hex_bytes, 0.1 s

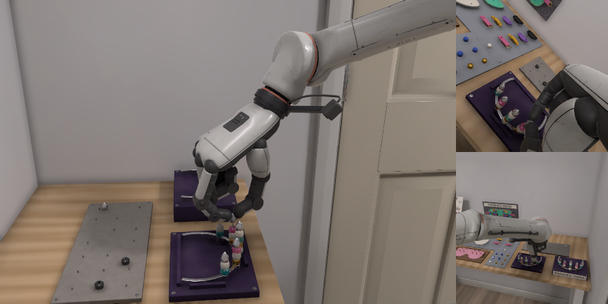R 9 380 675, 0 100 0, -91 0 -41, 0, tips 24 53 154, 26 79 157, 9 63 89, -15 60 80, -31 59 72. Base. Camera 440, 0 36 93, 100 -1 0

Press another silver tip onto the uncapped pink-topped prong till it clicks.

7FE80281A800800800FFF800800800800800800800800800800800800800800800800800800
